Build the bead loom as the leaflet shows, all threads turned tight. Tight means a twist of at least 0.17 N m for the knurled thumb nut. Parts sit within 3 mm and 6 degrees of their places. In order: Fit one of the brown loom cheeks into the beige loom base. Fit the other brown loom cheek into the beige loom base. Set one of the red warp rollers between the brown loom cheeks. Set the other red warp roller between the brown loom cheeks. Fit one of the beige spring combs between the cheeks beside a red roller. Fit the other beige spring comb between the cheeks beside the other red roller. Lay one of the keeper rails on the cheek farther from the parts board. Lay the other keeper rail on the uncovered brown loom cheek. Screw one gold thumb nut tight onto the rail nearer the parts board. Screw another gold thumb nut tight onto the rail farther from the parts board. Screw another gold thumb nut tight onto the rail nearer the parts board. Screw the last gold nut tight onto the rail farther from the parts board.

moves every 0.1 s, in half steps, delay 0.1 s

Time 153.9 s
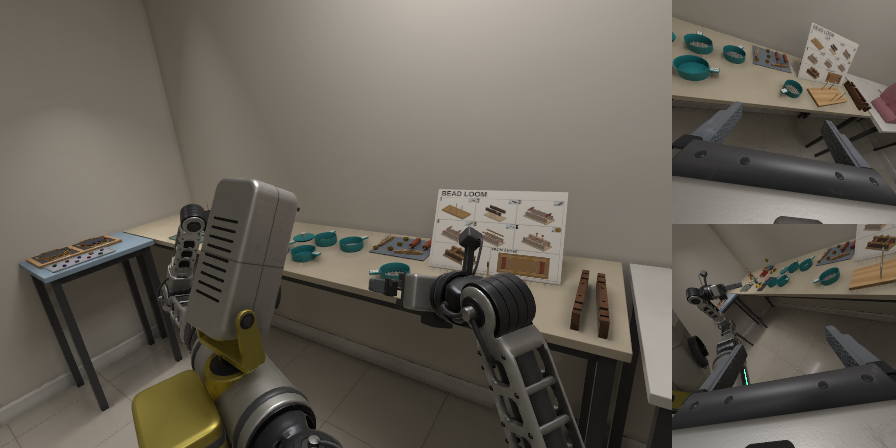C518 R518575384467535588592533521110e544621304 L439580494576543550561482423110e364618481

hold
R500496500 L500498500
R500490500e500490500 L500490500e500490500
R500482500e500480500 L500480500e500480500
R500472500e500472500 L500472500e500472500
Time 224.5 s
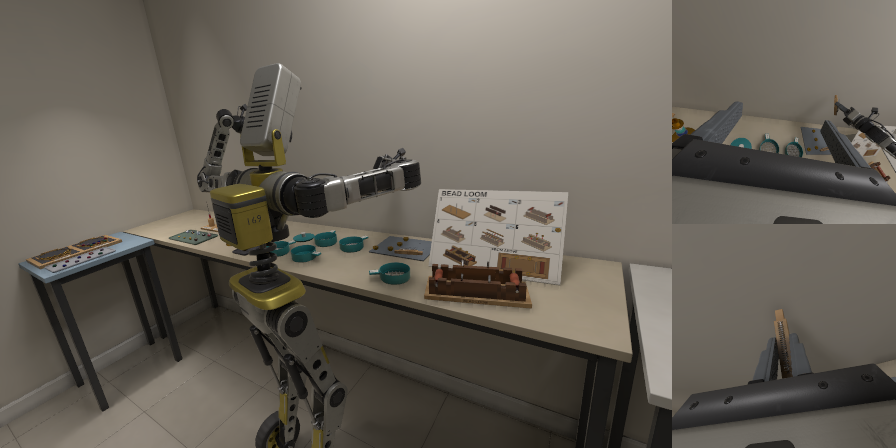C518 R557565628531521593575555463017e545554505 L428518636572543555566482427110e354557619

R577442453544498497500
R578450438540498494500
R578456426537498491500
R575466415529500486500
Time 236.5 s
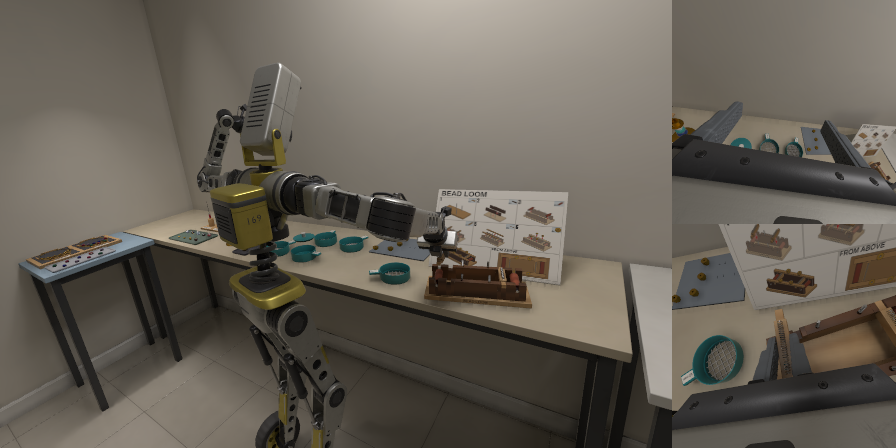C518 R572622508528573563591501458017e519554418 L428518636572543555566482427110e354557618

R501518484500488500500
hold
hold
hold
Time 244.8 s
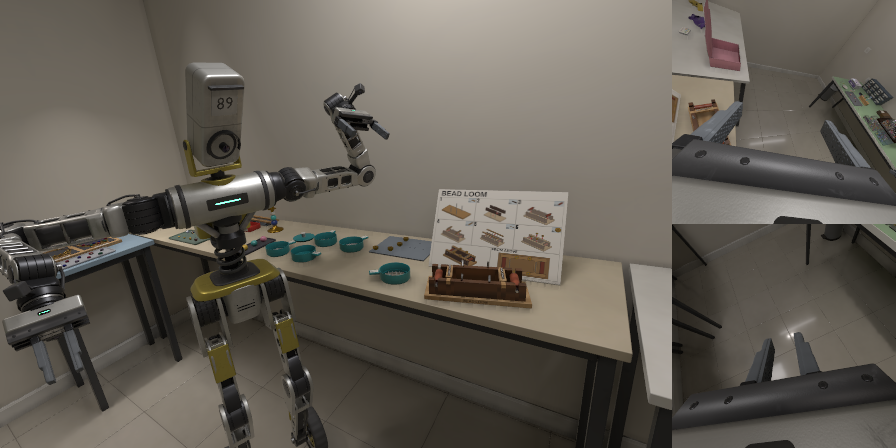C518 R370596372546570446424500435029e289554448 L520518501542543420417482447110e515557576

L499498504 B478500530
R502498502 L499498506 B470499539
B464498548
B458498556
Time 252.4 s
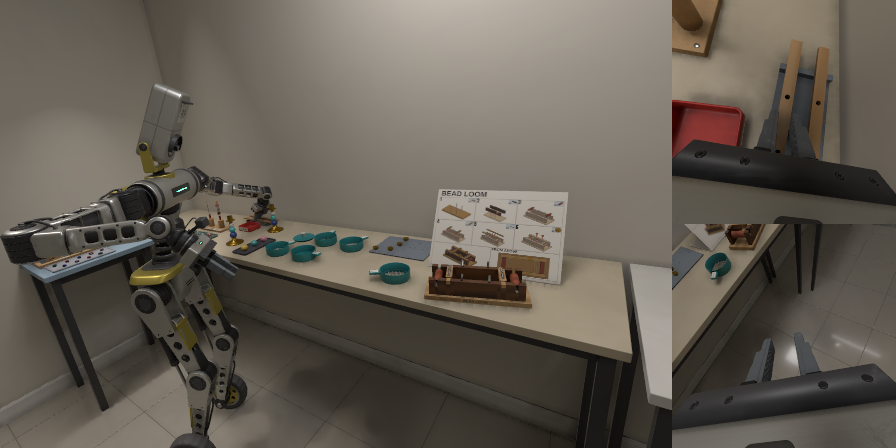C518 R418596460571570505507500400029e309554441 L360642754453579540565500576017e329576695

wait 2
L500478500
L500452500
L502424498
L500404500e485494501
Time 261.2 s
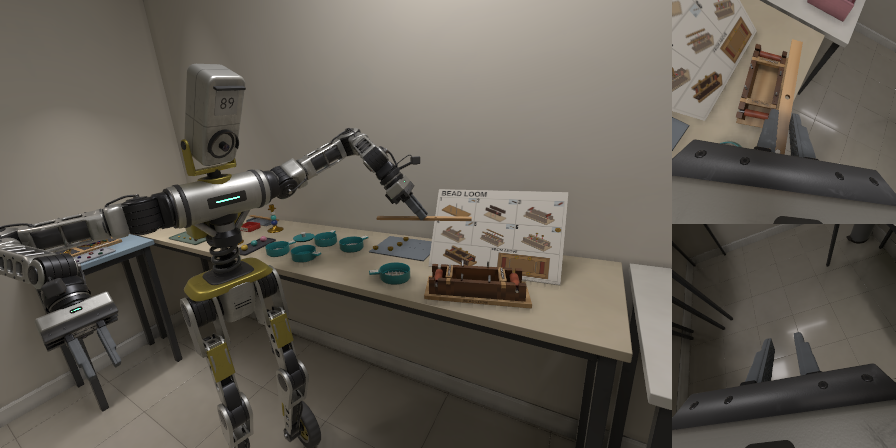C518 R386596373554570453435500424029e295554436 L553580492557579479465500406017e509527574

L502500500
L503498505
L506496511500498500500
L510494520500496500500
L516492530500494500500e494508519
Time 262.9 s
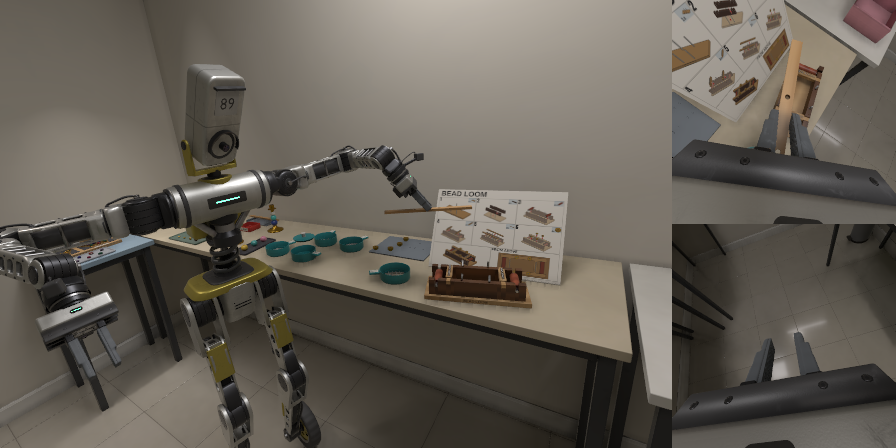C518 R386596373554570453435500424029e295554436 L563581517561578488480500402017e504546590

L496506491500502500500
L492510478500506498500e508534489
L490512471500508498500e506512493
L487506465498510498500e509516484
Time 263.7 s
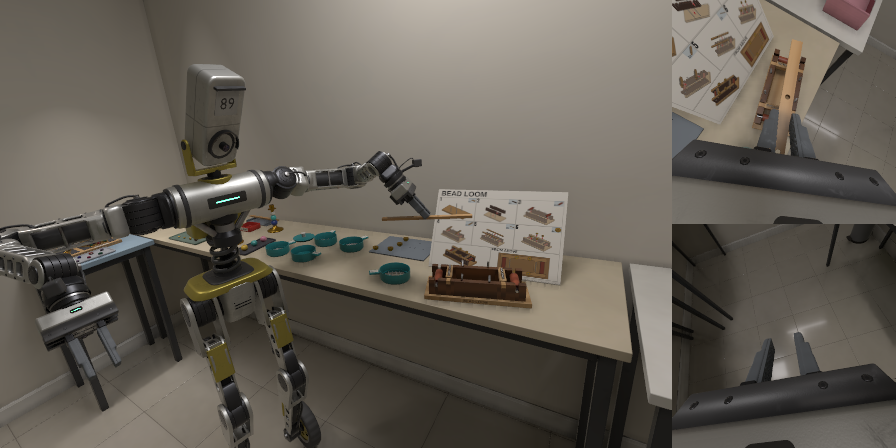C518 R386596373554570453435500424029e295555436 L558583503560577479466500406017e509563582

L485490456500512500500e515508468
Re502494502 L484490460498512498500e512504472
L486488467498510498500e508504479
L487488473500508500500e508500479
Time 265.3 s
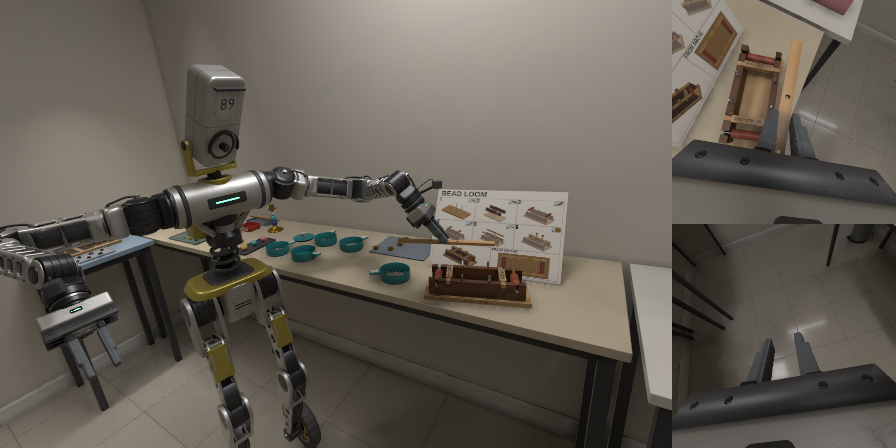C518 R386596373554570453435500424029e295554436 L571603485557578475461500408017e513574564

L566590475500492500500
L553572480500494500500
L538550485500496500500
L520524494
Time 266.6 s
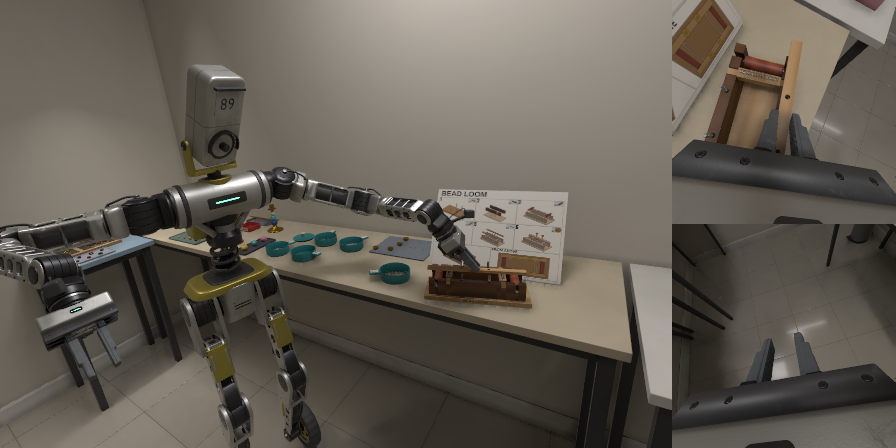C518 R386596373554570453435500424029e295554436 L589622483558579479465500406017e513580551

L502508500
L500504500
hold
hold
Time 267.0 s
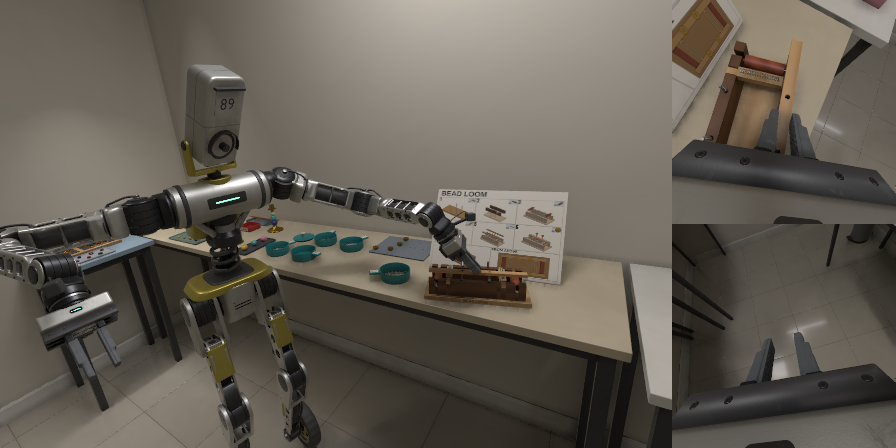C518 R386596373554570453435500424029e295554436 L590623483558579479465500406017e513581551

hold
L500506500504500503500
L500514500505502503500
L500518500508502502500
L500518500508500502500
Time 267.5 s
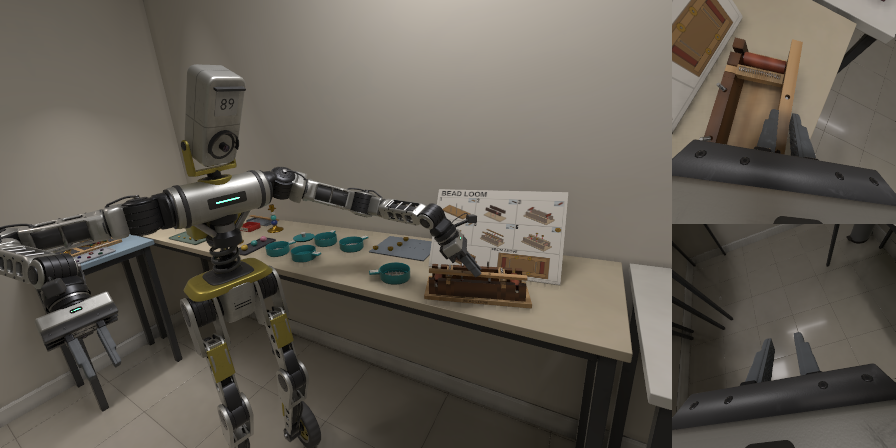C518 R386596373554570453435500424029e295554436 L590625483556581481464503407017e513581549

L500516498506500501500
L500514500502500498500
L498512500497500495500
L498512502495500495500
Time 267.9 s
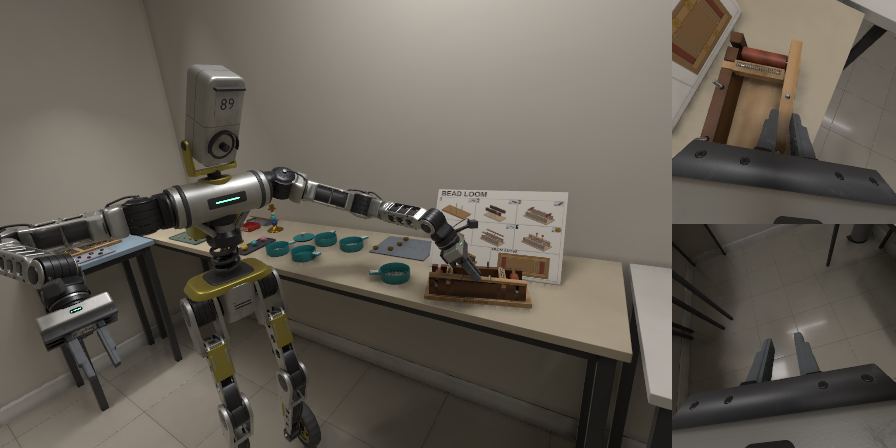C518 R386596373554570453435500424029e295554436 L590629483557580483464505407017e513582548

L498508502496500497500
hold
L500502500
hold
L500502500500500500512
hold
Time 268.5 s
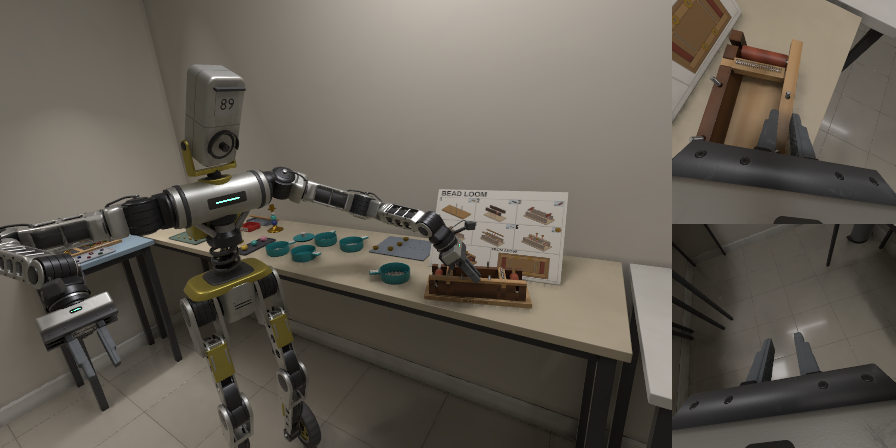C518 R386596373554570453435500424029e295554436 L589629483558579481464504407017e512583549

hold
hold
L500496500
L500484500
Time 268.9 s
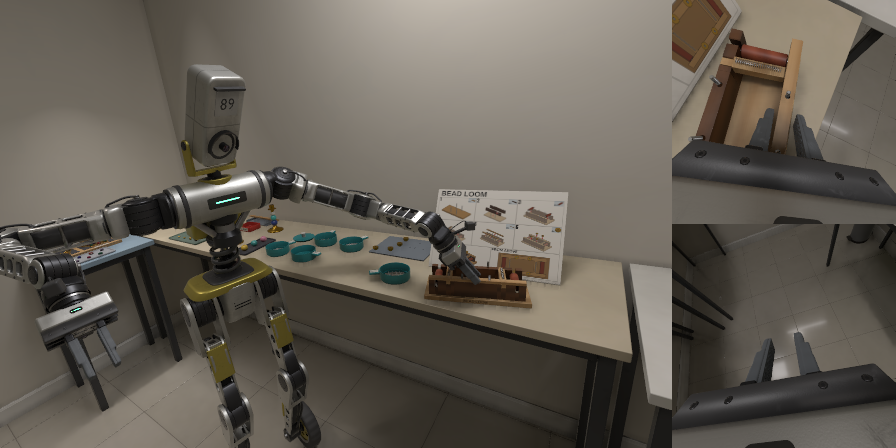C518 R386596373554570453435500424029e295554436 L589629483558579481464504407029e512583549

L500468502500500500505
L491450504
L476444509
L448462524
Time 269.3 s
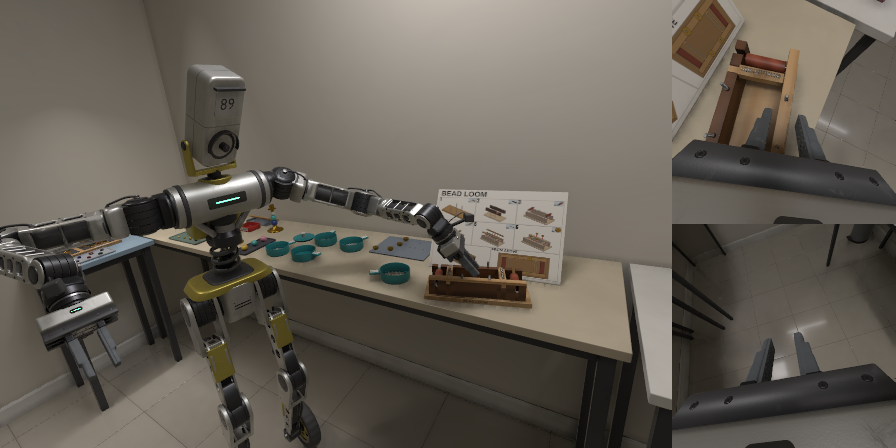C518 R386596373554570453435500424029e295554436 L588621483558579481464504407034e513581551

L421488535
L408500540
L406502538
L417506534
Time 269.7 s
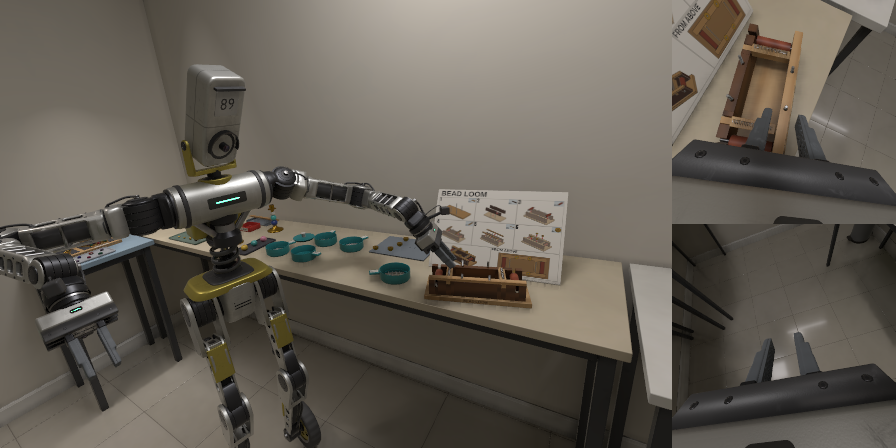C518 R386596373554570453435500424029e295554436 L571618491559579481464505407034e512578566

L435510528
L464510515
L489506506
hold
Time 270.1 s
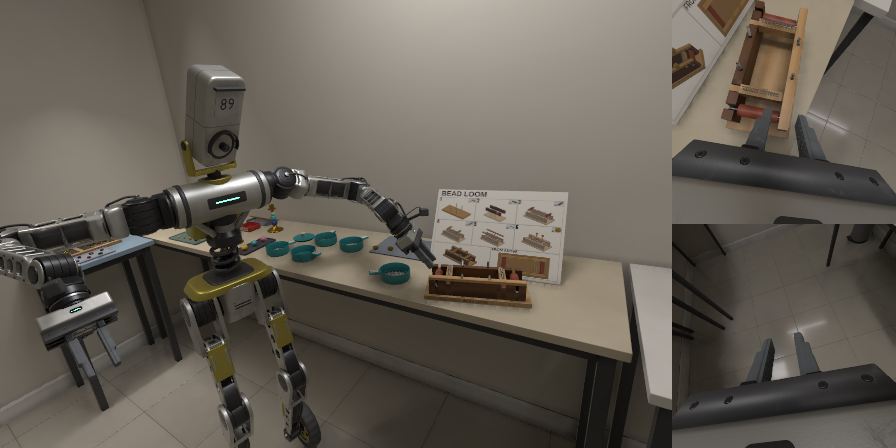C518 R386596373554570453435500424029e295554436 L559619495559579481464504407034e510574576

hold
B499500501
B493500507
B482500517
B469499529
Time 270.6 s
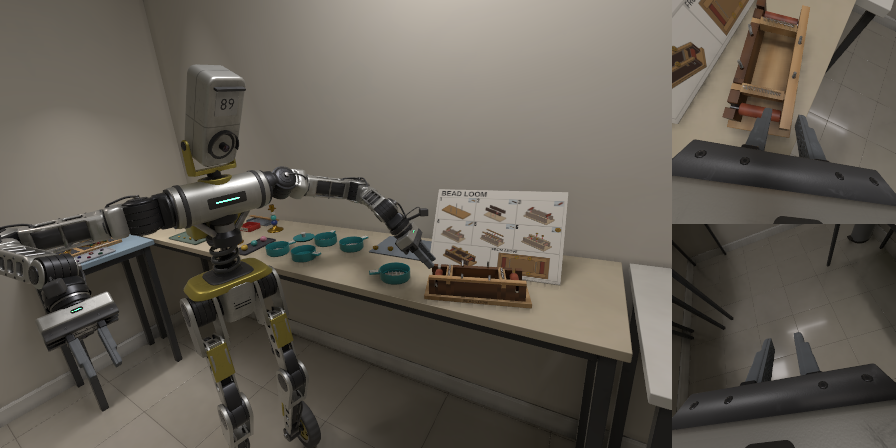C518 R387596374554571454436500423029e295554437 L559620499559579482466505406034e506574581

R499496504 B457498541
L497498504 B448498550
L499498504 B441497556
R502500502 B438497560
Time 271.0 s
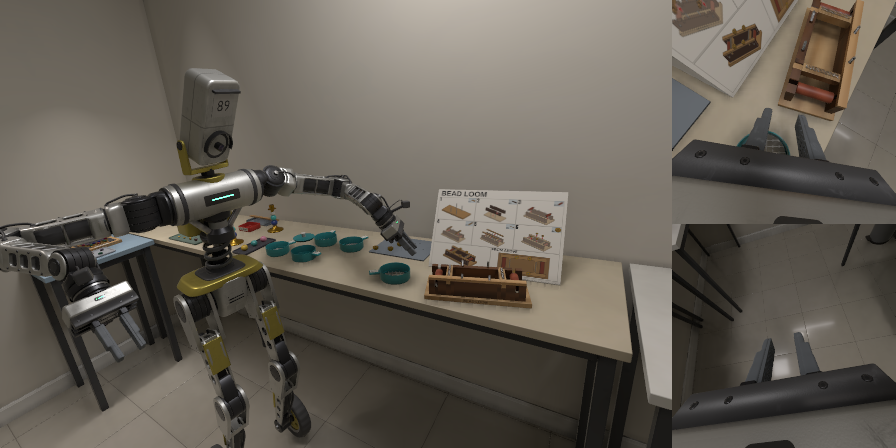C518 R393596387559570460444500417029e294554438 L549620529560579489476505403034e490574603

L498498502 B437496561
B438496559
B443497555
B450498549
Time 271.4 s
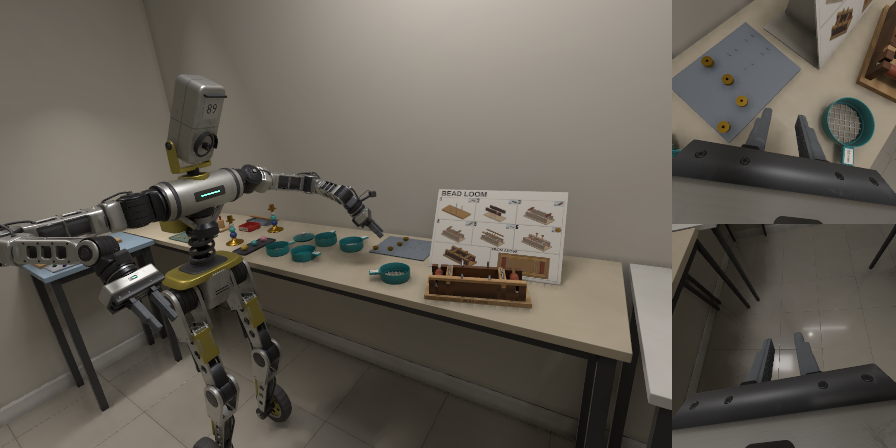C518 R398596409565570472460500408029e292554441 L526620578561579500494504400034e454573639

R500500498 L502502498 B460498540
B471499529
R501502496 L503502496 B483500516
R501502496 L503502495 B494500508
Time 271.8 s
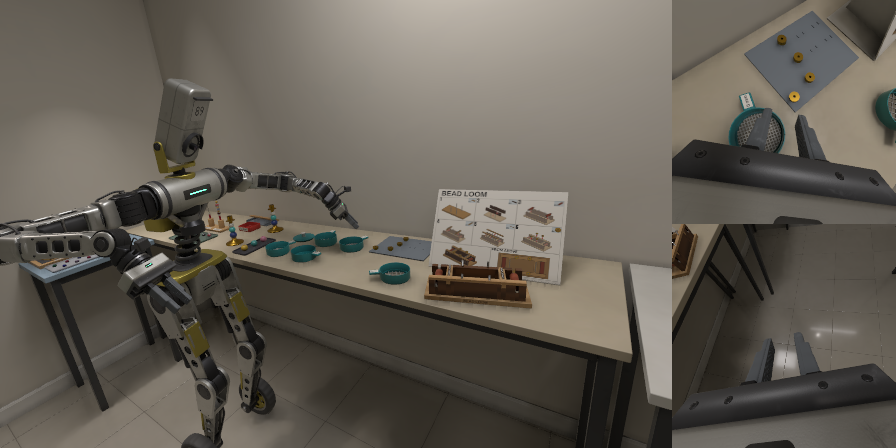C518 R399595424568570480472500404029e291554443 L505619608561579507506504400034e427573660

B501500513
R500502498 B502500529
R502500502 L499500504 B500500546
R501498504 L499500506 B499500558
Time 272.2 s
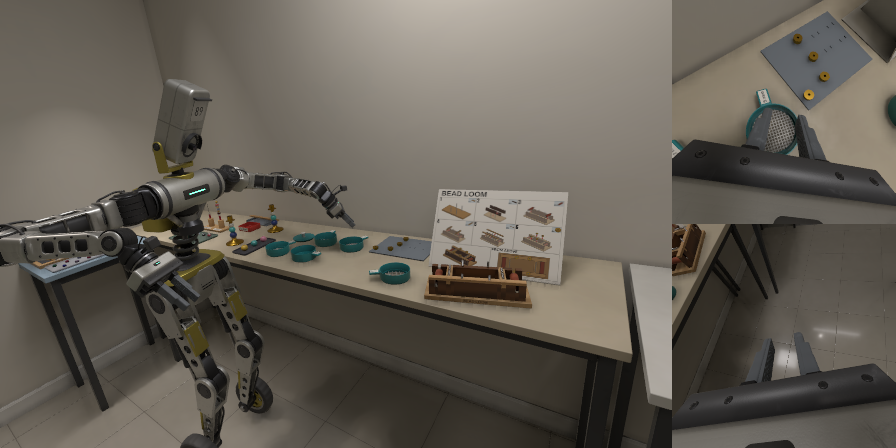C518 R408596428569570485479500402029e300554439 L501620618560579512513505401034e417574667

R502500502 B499500565
B500500566
B500500561
B500500551
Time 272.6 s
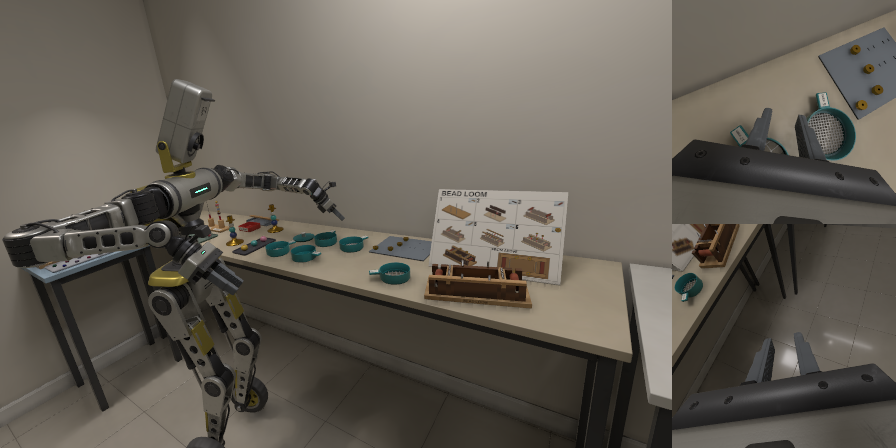C518 R433596444571570498498500400029e325554434 L487619649557579523532504405034e395573680

B500500537
R498500498 B500500520
L500500498
R498500498 L501500496
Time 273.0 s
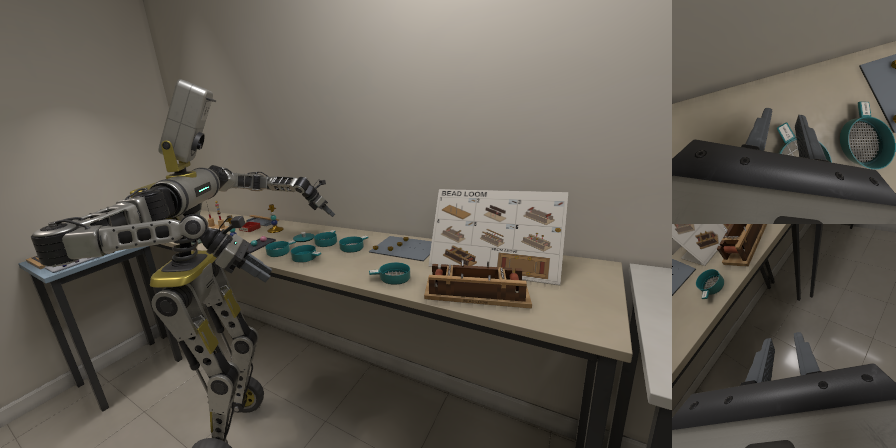C518 R443596453571570505508500400029e334554433 L478620662554579528541504409034e386573683

hold
hold
hold
L482494519500490500500
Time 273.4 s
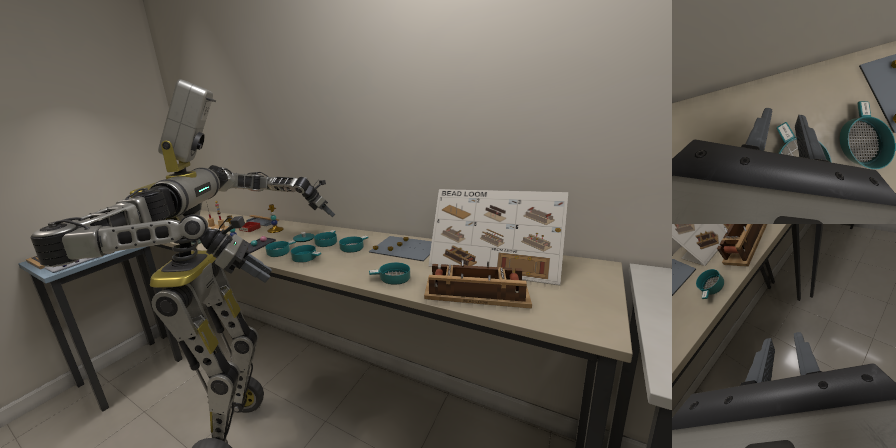C518 R443596453571570505507500400029e334554433 L479620661554579528541504409034e387574683

L461486539500478500500
L436478564498466498500
L418474581498456498500
L410472590498452498500
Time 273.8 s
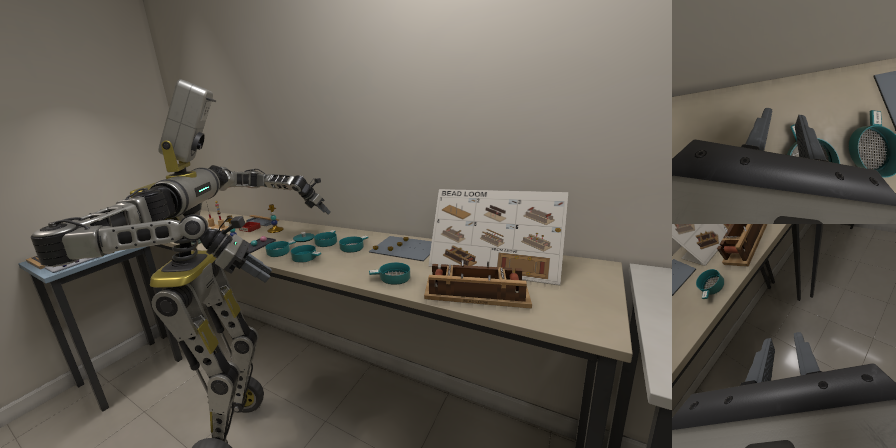C518 R443596453571570505507500400029e334554433 L468616672549579538558503418034e378563688

L408474589498450498500
L408482589500450500500
L409488587500450500500
L406494589498452500500
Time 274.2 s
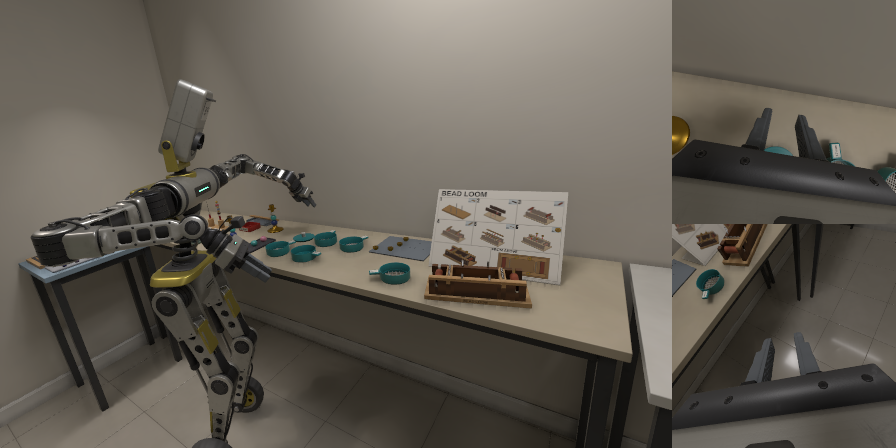C518 R443596453571570505507500400029e334554433 L448611691533578553583502445034e367543690

L404498589498452498500
L404500589500450498500e462448488
L405500587500450500500e466462489
L407500587498450500500
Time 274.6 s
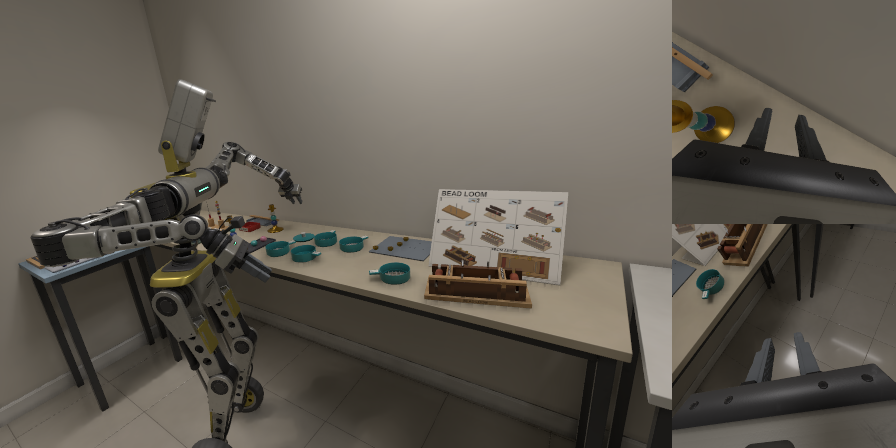C518 R443596453571570505507500400029e334554433 L427611710513578561598500479034e358530687

L405500587500450500500
L405500585500452500500
L405502585500452502500
L405508583502452502500
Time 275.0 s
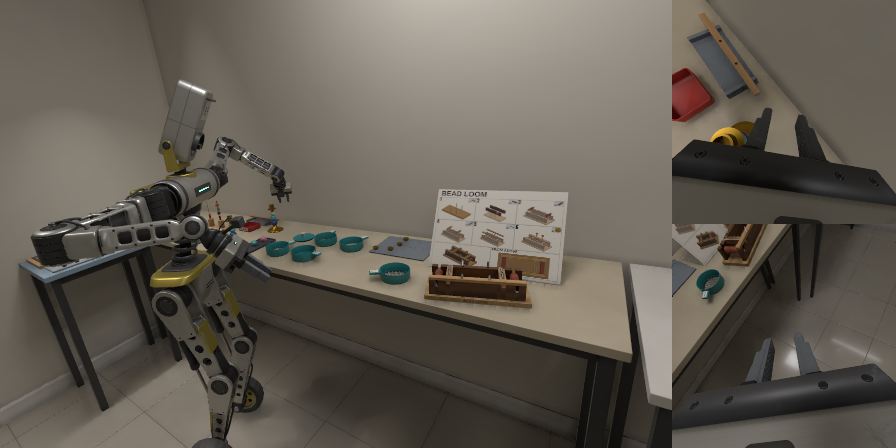C518 R443596453571570505507500400029e334554433 L406611729491579561599500516034e354525685

L408520579502452500500
L413536574500450500500
L416548573500450500500
L418558569502452500500
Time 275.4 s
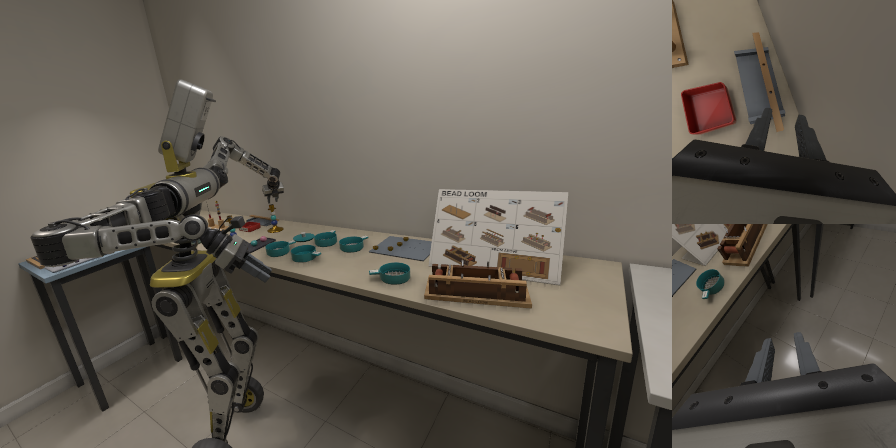C518 R443596453571570505507500400029e334554433 L387617745468578553586500551034e357530687

L421558566502454502500
L436548552500462502500
L456536536500474500500
L478518518502488500500
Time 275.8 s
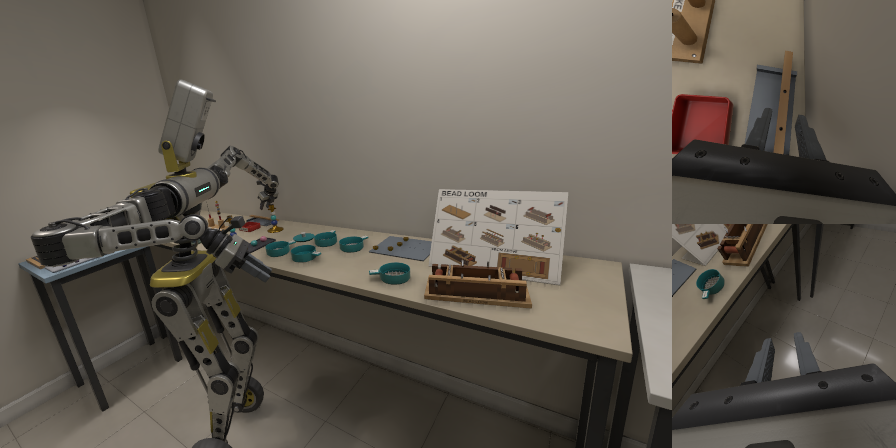C518 R443596453571570505507500400029e334554433 L372627757454578542568500574034e361540690

L495506505502496500500
hold
hold
hold
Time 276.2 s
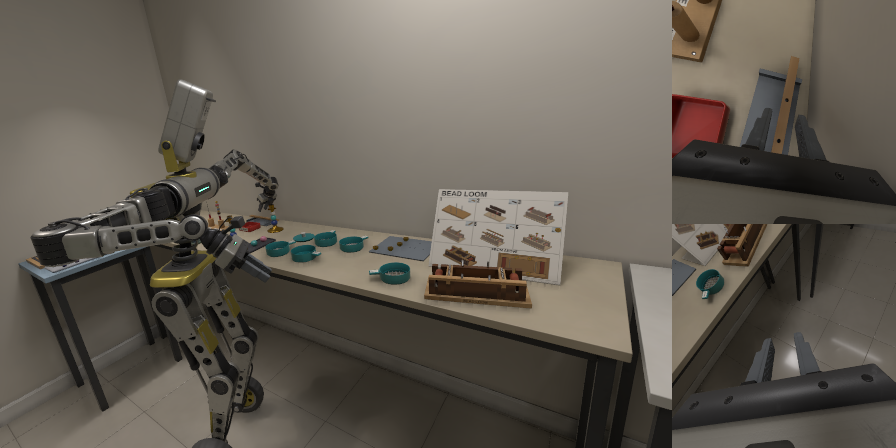C518 R443596453571570505507500400029e334554433 L369629760451578540563500578034e363543690

hold
L494516509498502500500
L489536516
L491548514
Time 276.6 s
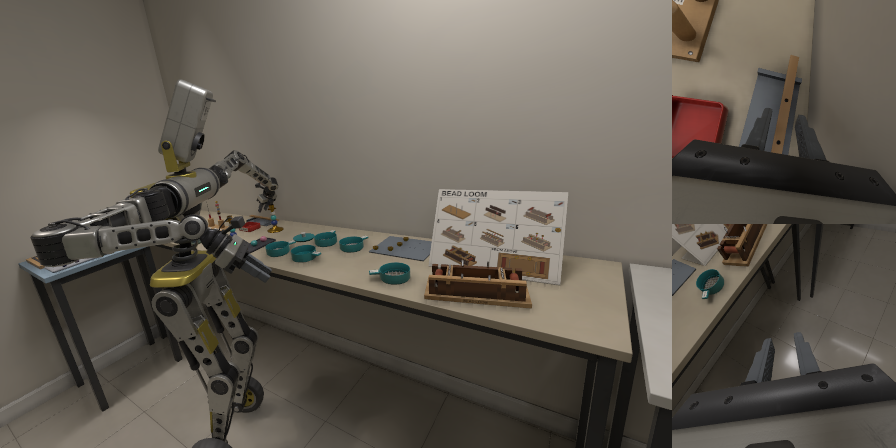C518 R443596453571570505507500400029e334554433 L368633761452578540564500577034e365547691

L496548509500502500500
L499536504
L500524502
L500512500
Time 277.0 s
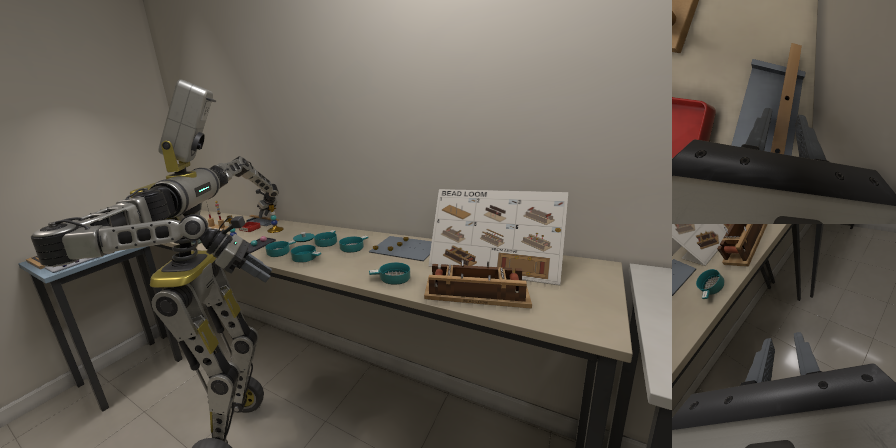C518 R443596453571570505507500400029e334554433 L368641763452578540564500576034e368553691

hold
hold
L500500500500500500466
hold
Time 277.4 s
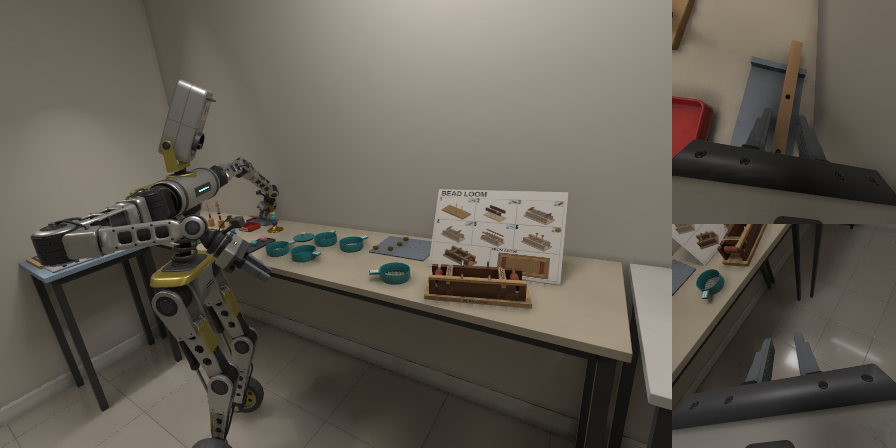C518 R443596453571570505507500400029e334554433 L368642763452578540564500576029e368554691

hold
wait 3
L504468493
L512436480
L527418459
